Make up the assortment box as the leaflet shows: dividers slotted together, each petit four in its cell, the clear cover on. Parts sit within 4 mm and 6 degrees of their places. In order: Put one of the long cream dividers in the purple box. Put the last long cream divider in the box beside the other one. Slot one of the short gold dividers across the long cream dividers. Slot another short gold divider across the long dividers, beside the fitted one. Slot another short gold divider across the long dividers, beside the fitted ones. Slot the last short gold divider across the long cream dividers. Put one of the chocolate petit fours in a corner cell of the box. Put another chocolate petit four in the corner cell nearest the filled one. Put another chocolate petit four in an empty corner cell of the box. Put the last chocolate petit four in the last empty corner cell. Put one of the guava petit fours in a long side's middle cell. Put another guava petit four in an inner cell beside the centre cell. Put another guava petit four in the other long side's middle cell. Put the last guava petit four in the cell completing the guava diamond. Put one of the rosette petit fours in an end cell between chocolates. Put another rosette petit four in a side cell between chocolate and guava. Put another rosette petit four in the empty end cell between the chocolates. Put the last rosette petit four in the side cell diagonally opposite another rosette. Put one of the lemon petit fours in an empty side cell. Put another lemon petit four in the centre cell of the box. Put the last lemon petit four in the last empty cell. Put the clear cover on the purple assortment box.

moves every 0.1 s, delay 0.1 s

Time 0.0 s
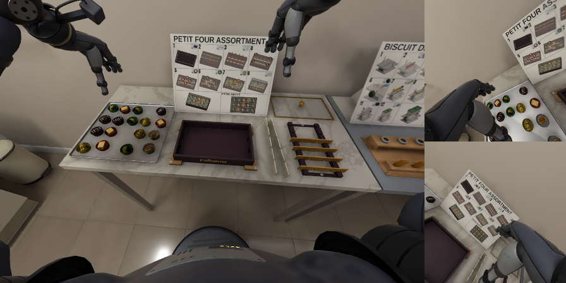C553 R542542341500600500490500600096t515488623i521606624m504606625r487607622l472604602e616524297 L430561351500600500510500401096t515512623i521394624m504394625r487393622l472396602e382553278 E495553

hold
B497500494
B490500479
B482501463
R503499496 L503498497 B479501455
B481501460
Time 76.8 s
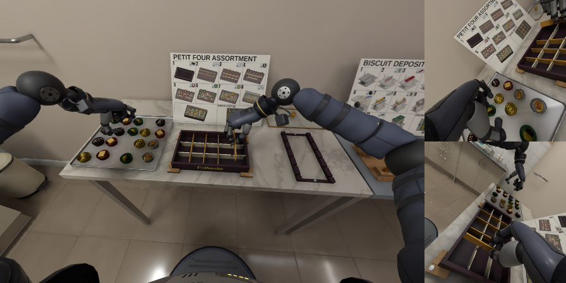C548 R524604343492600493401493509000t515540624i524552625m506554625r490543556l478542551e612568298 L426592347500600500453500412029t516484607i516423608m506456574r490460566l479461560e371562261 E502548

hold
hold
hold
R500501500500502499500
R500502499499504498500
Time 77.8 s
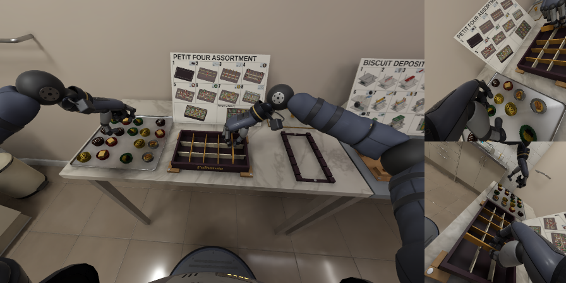C548 R523607343494600493401494512000t515540624i524552625m506554625r490543556l478542551e612568298 L425592347500600500453500412029t516484607i516423608m506456574r490460566l479461560e371562261 E502548

R500505499507500499500
R500506498505500499500
R500507499502500500500
R500509499
R500509500
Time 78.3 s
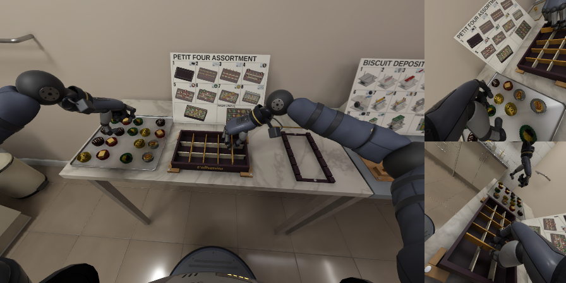C548 R523611342494600500401494511000t515540624i524553625m506554625r490543556l478542551e614569297 L425592347500600500453500412029t516484607i516423608m506456574r490460566l479461560e371562261 E502548

R500509500
R500509500t502515494
R500508500
R500507500
R500505500
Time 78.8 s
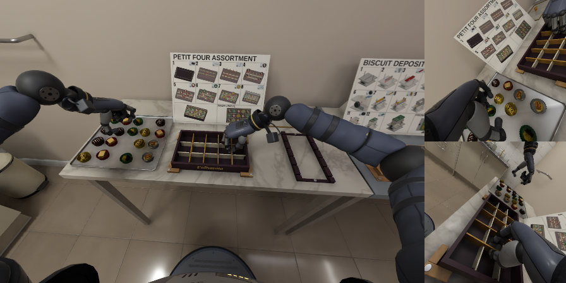C548 R523615343494600500401494511000t515540624i524552625m506554625r490543556l478542551e613571296 L425592347500600500453500412029t516484607i516423608m506456574r490460566l479461560e371562261 E502548

R500503499
hold
hold
hold
Rt502511496i498494498m500495498
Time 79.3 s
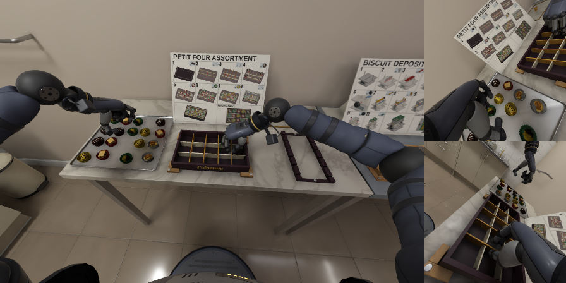C548 R523616342494600500401494511000t515540624i524553625m506554625r490543556l478542551e613572296 L425592347500600500453500412029t516484607i516423608m506456574r490460566l479461560e371562261 E502548

Rt501504499i499498499m500498499
Rt500499500i500501500m500501500
Rt500498500i500502500m500502500
Rt500497500i500503500m500503500
Rt500496500i500504500m500504500
Rt500496500i500505500m500504500r500498504l501498502
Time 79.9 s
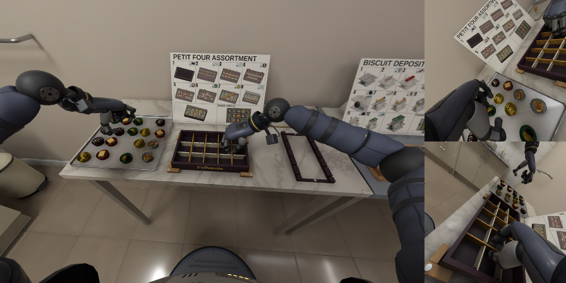C548 R523616342494600500401494511006t515536624i524556625m507558625r490543556l478542551e614572296 L425592347500600500453500412029t516484607i516423608m506456574r490460566l479461560e371562261 E502548

Rt500497500i500505500m500503500l500499503
Rt500498500m500502500r500498507l501498505
hold
R500498500t500499500r500500504l500500502 L499500501
R500492500r500500502l500500502 L492503505
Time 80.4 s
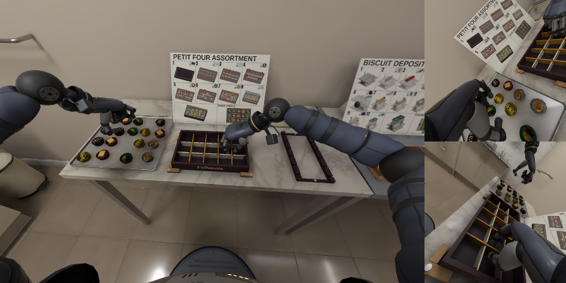C548 R523616342494600500401494511013t515533624i524561625m507561625r490540563l479540556e613572296 L425592347500600500453500412029t516484607i516423608m506456574r490460566l479461560e371562261 E502548

R501483501r500500502 L483507510
R505472502500503500500r500500502l500500502 L470513517
R511466504500506500500 L460517523
R521475509500512499500l500500501e514483491 L456520526500499500500
R531489513500517499500l501499501e518488485 L455520527
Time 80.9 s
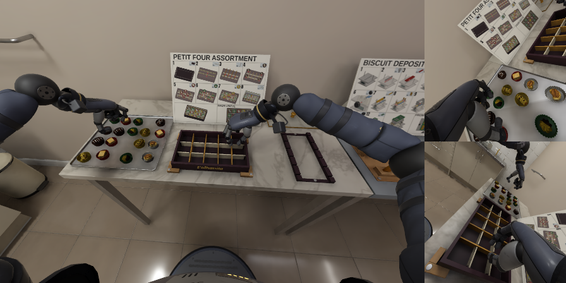C548 R528603345495600500402495521013t515533624i524561625m507561625r490540566l478540559e617565295 L409599357500600500454500411029t516484607i516423608m506456574r490460566l479461560e372564262 E502548

R536497515500519499500e519492482 L455520527
R536499514500520500500 L456520526
R535499514500520500500 L458521525501499500500
R534498514499520499500 L463522521
R535498515499520499500 L477521513500499501500
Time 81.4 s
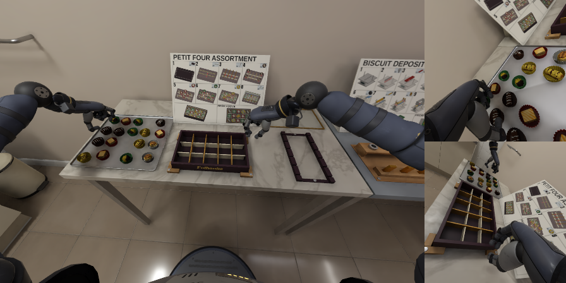C548 R546602353496600502416496554014t515533624i524561625m507561625r490540566l479539559e626563285 L386610370501600500454501411029t516484607i516423608m506456574r490460566l479461560e376569271 E502548

R535498515500520499500 L491518506
R536499514500519499500 L498511501
R536498514500519499500 L500503500
R535499516500520499500
R535499519499520499500e504493495
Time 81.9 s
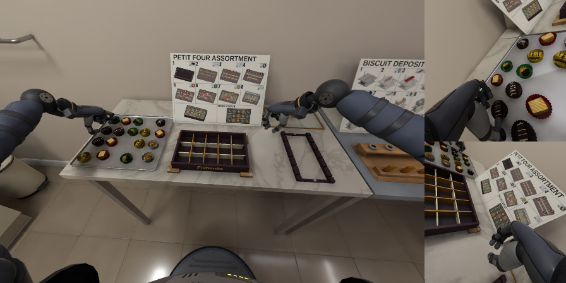C548 R563601360498600502438497578014t515533624i524561625m507561625r490540566l479539559e630561280 L383615371500600500455500411029t516484607i516423608m506456574r490460566l479461560e377571273 E502548

R536500524499520499500
R538500530500520499500
R538501535500519500500
R538501539500519500500
R537502542500518499500
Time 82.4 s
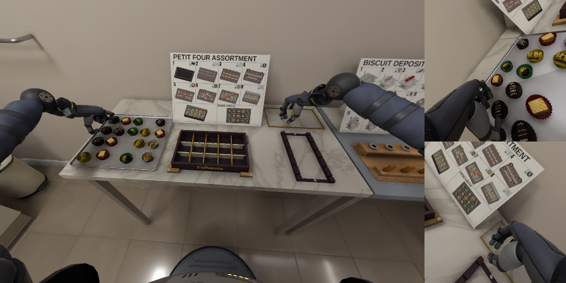C548 R585601378498600501474499596014t515533624i524561625m507561625r490540566l479539559e628560283 L383615371500600500455500411029t516484607i516423608m506456574r490460566l479461560e377571273 E502548

R537503543500518499500
R535503542500517499500
R532503538500515499500
R524502529500512499500e479495522
R515501519500508499500
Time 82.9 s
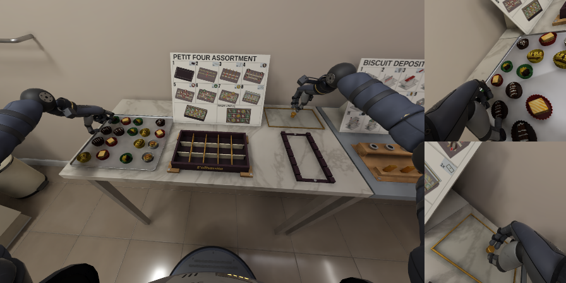C548 R601603397499600500500500600014t515533624i524561625m507561625r490540566l479539559e619560293 L383615371500600500455500411029t516484607i516423608m506456574r490460566l479461560e377571272 E502548

R507499510
hold
hold
hold
R495500495500497500500
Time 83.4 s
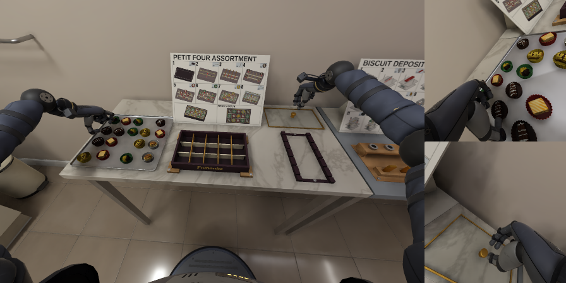C548 R604603401500600500505500600014t515533624i524561625m507561625r490540566l479539559e615559297 L383615371500600500455500411029t516484607i516423608m506456574r490460566l479461560e377571272 E502548

R488501489500493500500
R479500481500488500500
R473500475500484500500
R470500472500482500500
R468501472500481500500
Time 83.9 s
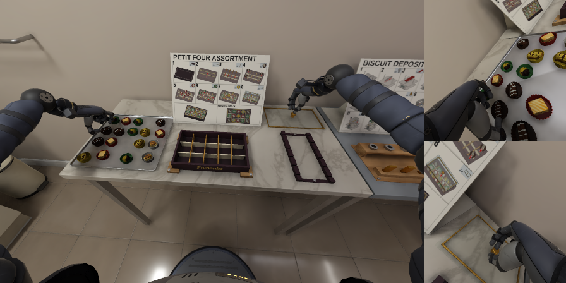C548 R593603391501600500482500598014t515533624i524561625m507561625r490540566l479539559e622560291 L383615371500600500455500411029t516484607i516423608m506456574r490460566l479461560e377571273 E502548

R467500472500481501500
R468500471499481501500
R467500471499481500500e507498492
R466500473500481500500
R465500474500481501500
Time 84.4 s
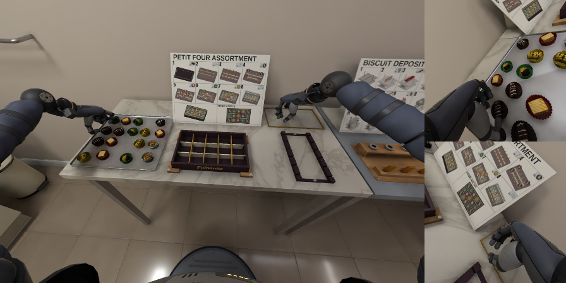C548 R575603375501600501450500587014t515533624i524561625m507561625r490540566l479539559e626561285 L384615371500600500455500411029t516484607i516423608m506456574r490460566l479461560e377571273 E502548

R464501475499481501500
R462501476499481500500
R460500477499481500500
R459500478500481500500
R458500479500481501500
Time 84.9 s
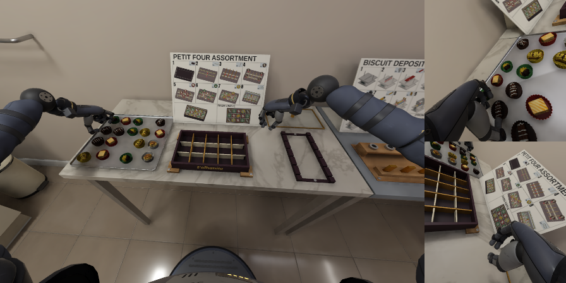C548 R555603362500600501423500564014t515533624i524561625m507561625r490540566l479539559e625563287 L383615371500600500455500411029t516484607i516423608m506456574r490460566l479461560e377571272 E502548

R457501481499481501500e487500515
R456501482499481500500e484501517
R455500482500481500500e481503519
R454500482500481500500e478505520
R454500483500481500500e477503520
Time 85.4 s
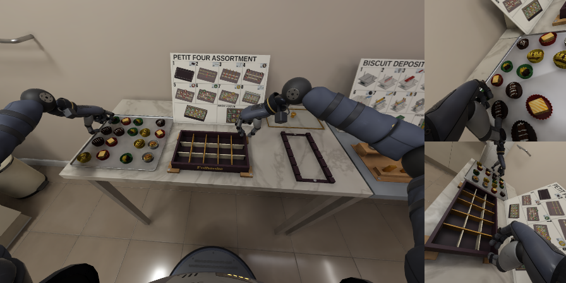C548 R532604352500600500406500533014t515533624i524561625m507561625r490540566l479539559e616564296 L383615371500600500455500411029t516484607i516423608m506456574r490460566l479461560e377571272 E502548

R455500483500481500500
R457501483500482500500
R461502485500485501500
R472506490500489501500
R485509494500494500500
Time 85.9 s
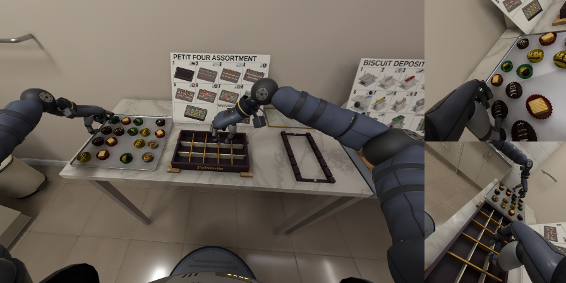C548 R512605344500600500400500506014t515533624i524561625m507561625r490540566l479539559e604566304 L384615371500600500455500411029t516484607i516423608m506456574r490460566l479461560e377571272 E502548

R494507497
R499502499500499500500
R500500500
hold
R500501500
R500505498
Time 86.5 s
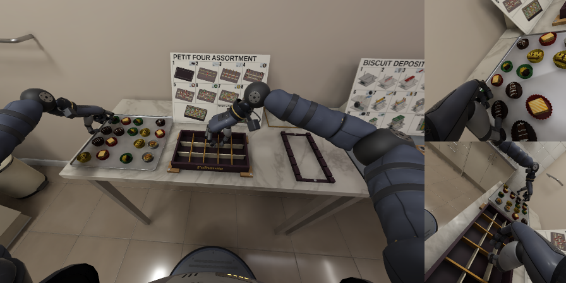C548 R509607343500600500400500502014t515533624i524561625m507561625r490540566l479539559e601568306 L383615371500600500455500411029t516484607i516423608m506456574r490460566l479461560e377571272 E502548

R500510496
R500512495499500501500
R500511495
R500507497
hold
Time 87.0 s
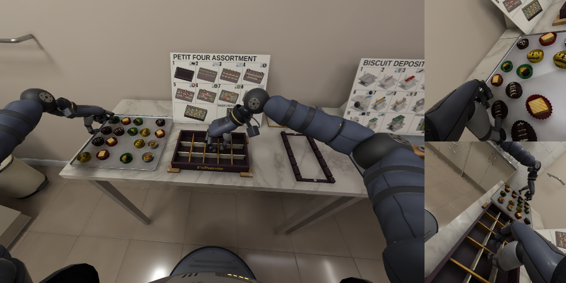C548 R509612341499600499400499502014t515533624i524561625m507561625r490540566l479539559e602571304 L383615371500600500455500411029t516484607i516423608m506456574r490460566l479461560e377571272 E502548

hold
hold
Rt500504500i500496500m500496500
hold
Ri500496500m500496500
Rt500503500i500496500m500496500
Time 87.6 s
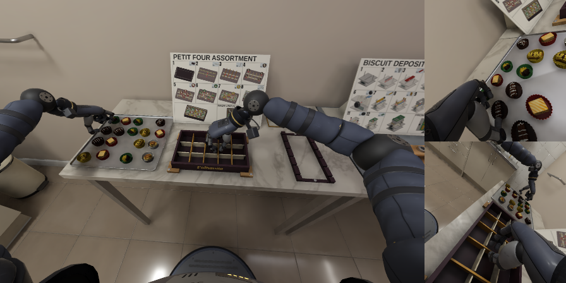C548 R509612341499600499400499502006t515536624i524557625m507557625r490540566l479539559e602571304 L383615371500600500455500411029t516484607i516423608m506456574r490460566l479461560e377571272 E502548

Rt500503500i500496500m500496500
Rt500503500i500496500m500496500
Rt500503500i500496500m500496500
Rt500503500i500497500
Rt500504500
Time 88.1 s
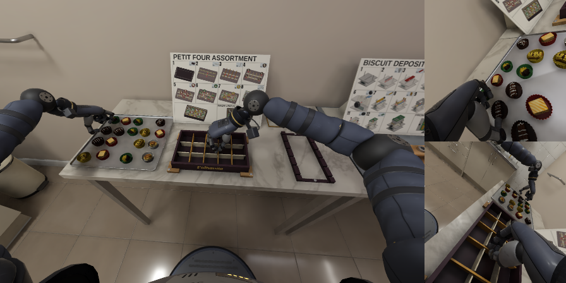C548 R509612341499600499400499502000t515540624i524552625m507551625r490540566l479539559e602571304 L383615371500600500455500411029t516484607i516423608m506456574r490460566l479461560e377571272 E502548

Rt500504499i499498499m499497499
Rt501506498i499497499r500500498l500501498
Rt501507497i499496499m500495498r500500497l500500498
R501495500l500500498
R501487500r500500497l500500498e502490501
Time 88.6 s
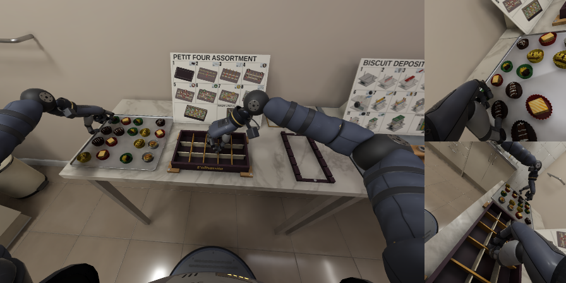C548 R509611341499600499400499502000t515542624i524550625m507550625r491540564l479539557e602570304 L383615371500600500455500411029t516484607i516423608m506456574r490460566l479461560e377571272 E502548

R501479501499502501500l500501498
R501474504497503504500t501508497i499496498m499496498r499501498
R501482506495503505500t501509497r499501498l500501498
R502499506496503504500t501510496i498496498m499495497
R501509503498502503500t501511496i498495498r500501498l500500498
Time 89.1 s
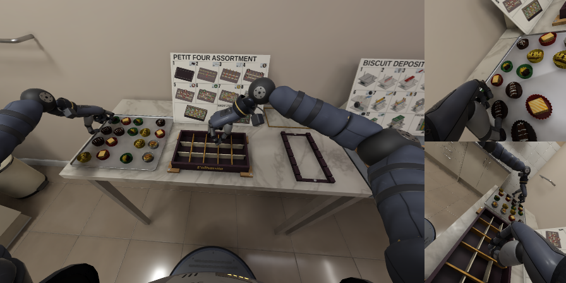C548 R509603343494600495400495506000t515542624i524550625m506550625r490541561l478540555e602567305 L383615371500600500455500411029t516484607i516423608m506456574r490460566l479461560e377571273 E502548

Rt501512496m499494497r500501498l500500499
Rt500504499i500498499m500498499r500501497l500501498
Rt500502500i500499500m500499500r500500498
Rr500500501l501500500
R499497501497501497500l501499502
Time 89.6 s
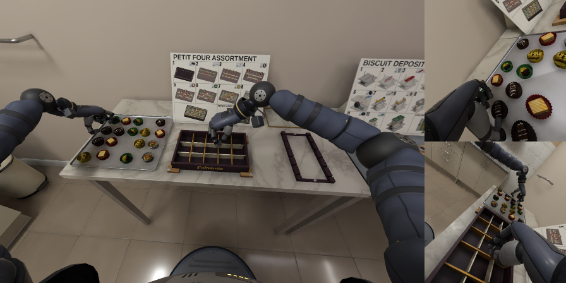C548 R510605343492600494401493507000t515542624i524551625m506550625r490542558l478541552e603569304 L384615371500600500455500411029t516484607i516423608m506456574r490460566l479461560e377571273 E502548

R497491502493502492500t500504499i499498499r500500502
R496492501493502491500r500499501
R497499500496501495500r500499501l500500501
R500504500
R502504502
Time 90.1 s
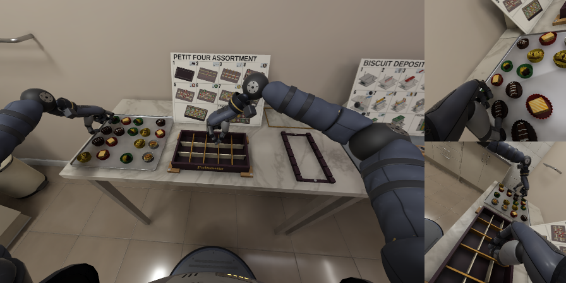C548 R509603343502599486401503510000t515542624i524551625m506550625r490541560l478540555e598565308 L384615371500600500455500411029t516484607i516423608m506456574r490460566l479461560e377571272 E502548

R501504502502500500500
R499504500506500500500
R499505498507500500500
R500507497
R501508498
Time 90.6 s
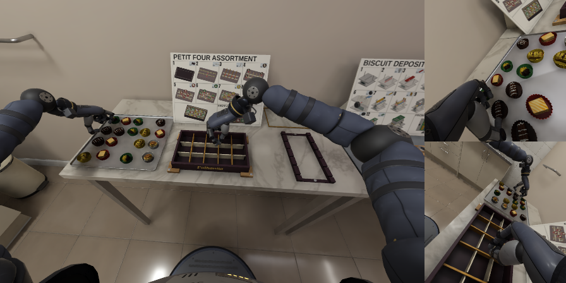C548 R509606344502600493401502510000t515542624i524551625m506550625r490541560l478540555e599566307 L384615371500600500455500411029t516484607i516423608m506456574r490460566l479461560e377571273 E502548

R501509499
R500509500
R500509500
R500508500
R500507500
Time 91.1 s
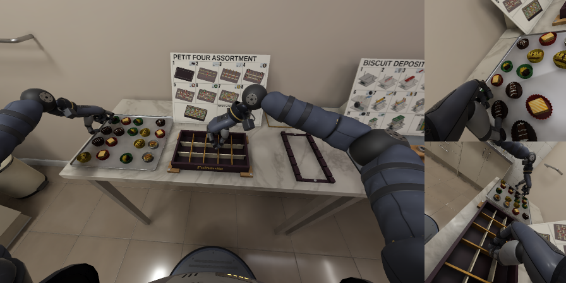C548 R509611344502600493400502510000t515542624i524551625m506550625r490541560l478540555e599569306 L384615371500600500455500411029t516484607i516423608m506456574r490460566l479461560e377571272 E502548

R500506500
R500504500
R500502500t501506498i499496499m500496498
Rt501507498
Rr500500501
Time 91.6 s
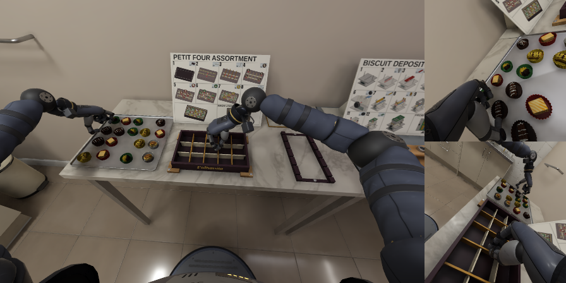C548 R509612344501600493400502510000t515542624i524550625m507550625r490541560l478540555e599570306 L383615371500600500455500411029t516484607i516423608m506456574r490460566l479461560e377571273 E502548

hold
hold
R500500500
hold
hold
hold
R500500500
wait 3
Rt500506498l501500501
Rt500502498i500500499m500501499r500500501
Rt500495500i501507500m500507500r500499503l501499503
Rt500490500i502512501m500511500r500499504l500498503
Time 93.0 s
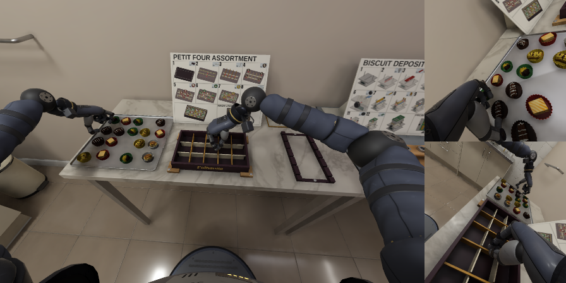C548 R509612344502600493400502510000t515542624i524551625m507551625r490541562l479540556e599570306 L383615371500600500455500411029t516484607i516423608m506456574r490460566l479461560e377571273 E502548

Ri501510501l500499503
Ri499505500r500500502
hold
hold
R500498500
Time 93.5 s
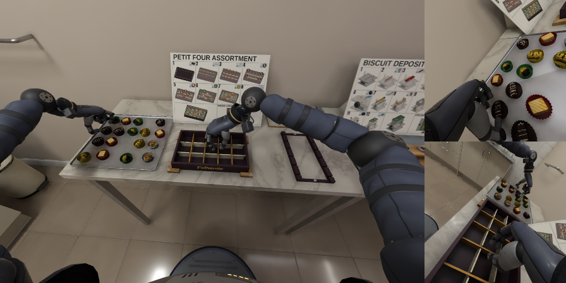C548 R509612344502600493400502510014t515532624i524562625m507561625r490540566l479539559e599570306 L383615371500600500455500411029t516484607i516423608m506456574r490460566l479461560e377571272 E502548

R500493499 L500497500
R503486500500501500500 L500495500
R513479503500505500500 L500498500
R524477507501510500500 L500503500
R534484510501515500500
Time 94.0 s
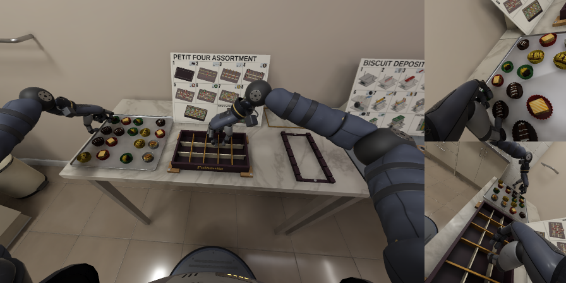C548 R514604345501600494401502517014t515532624i524562625m507561625r490540566l479539559e604566304 L383615371500600500455500411029t516484607i516423608m506456574r490460566l479461560e377571273 E502548

R541493512501518500500 L501501499
R544498513500519500500
R544499513500520500500e528493478
R544499513501520500500 L500500500
R544498513501519500500
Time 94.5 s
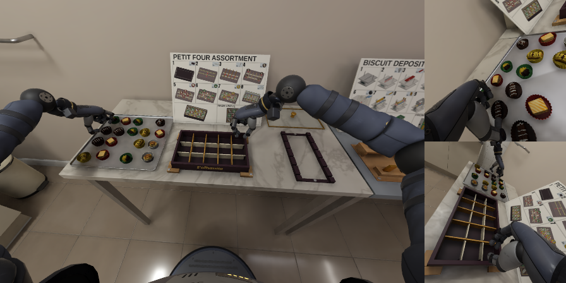C548 R536602352499600495414502550014t515532624i524562625m507561625r490540566l479539559e619563294 L384615371500600500455500411029t516484607i516423608m506456574r490460566l479461560e377571272 E502548

R544498513501519499500
R544499514501519499500
R543499514501520499500
R543499514501520500500
R543499515501519500500e511493486
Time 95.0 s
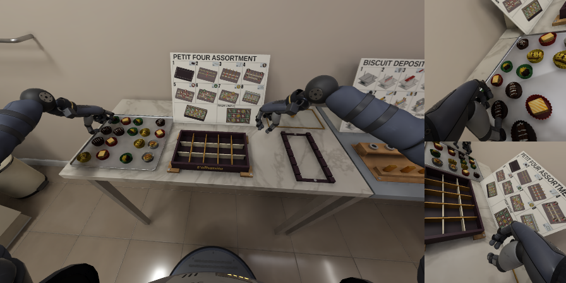C548 R559601360498600497437501578014t515532624i524562625m507561625r490540566l479539559e628562283 L384615371500600500455500411029t516484607i516423608m506456574r490460566l479461560e377571272 E502548

R543499518501519499500
R542499524501519499500
R542501530501519499500
R540502535501519499500
R539502539501519499500
